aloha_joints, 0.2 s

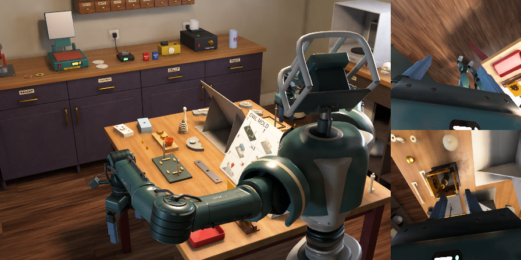R joints 88 72 -83 67 -93 95 18, 459 -566 231, -1 0 -100, 39 92 -1, 44. L joints -19 105 20 109 103 -86 38, 380 426 266, 0 0 -100, 26 -97 0, 110. Torso joints 502. Base. Camera -427 1039 1053, 60 -67 -44, -75 -66 -1
[-0.337, 1.829, 0.350, 1.898, 1.803, -1.493, 0.669, 1.00, 1.538, 1.260, -1.448, 1.173, -1.621, 1.656, 0.312, 0.40, 0.502, 0.000, 0.000, 0.000]

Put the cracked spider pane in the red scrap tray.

[-0.338, 1.830, 0.351, 1.898, 1.804, -1.492, 0.670, 1.00, 1.519, 1.262, -1.454, 1.180, -1.624, 1.637, 0.317, 0.32, 0.502, 0.000, 0.000, 0.000]
